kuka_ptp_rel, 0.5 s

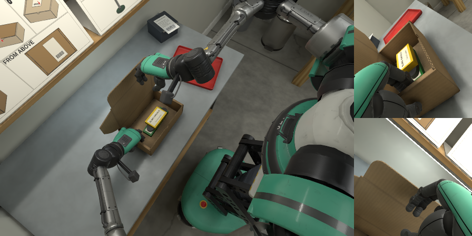R joints 95 22 -91 112 42 -88 89, 484 41 275, 22 0 -98, 98 3 22, 28, tips 15 25 124, 24 68 125, 6 68 125, -10 40 66, -22 39 59. L joints 62 55 -84 85 125 -49 -87, 469 172 45, 10 -17 -98, -1 98 -18, 3, tips 15 -41 123, 25 -59 124, 5 -60 124, -10 -43 56, -22 -42 51. Torso joints 315. Base. Camera 227 320 814, 20 -38 -90, -83 -55 5

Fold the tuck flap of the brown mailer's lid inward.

R: PTP_REL {A1 0.28, A2 -2.08, A3 0.96, A4 -10.69, A5 -0.69, A6 5.77, A7 -6.50}
R: GRIP(27.9)
L: PTP_REL {A1 -0.07, A2 -0.05, A3 -0.03, A4 -0.04, A5 -0.01, A6 0.07, A7 -0.05}
L: GRIP(0.0)
SET_base({forward 0.2, left -0.2, turn_left -0.04})
